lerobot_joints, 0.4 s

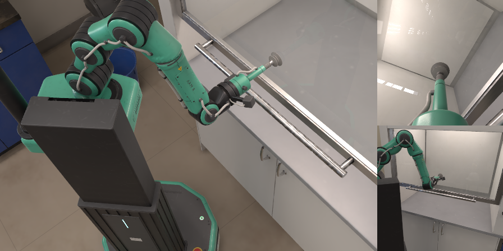R joints 103 25 16 120 -60 -80 -102, 167 -511 1317, 71 -71 0, -34 -34 -88, 0. Torso joints 923. Camera -702 -487 2289, 53 17 -83, 13 -98 -12
{"j1.pos": 103.1, "j2.pos": 25.1, "j3.pos": 15.7, "j4.pos": 120.2, "j5.pos": -59.9, "j6.pos": -79.5, "j7.pos": -102.5, "grip.pos": 0, "t1.pos": 923.4}

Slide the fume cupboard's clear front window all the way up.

{"j1.pos": 102.4, "j2.pos": 14.8, "j3.pos": 11.2, "j4.pos": 123.3, "j5.pos": -61.5, "j6.pos": -73.6, "j7.pos": -93.0, "grip.pos": 0, "t1.pos": 923.7}
